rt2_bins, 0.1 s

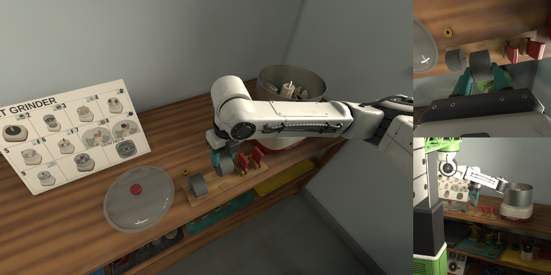R 711 -86 953, 0 0 -100, -21 -98 0, 45. Base. Camera 503 146 1403, 51 -41 -75, -63 -78 0

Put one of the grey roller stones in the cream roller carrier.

0 129 127 143 128 128 128 161 128 128 128
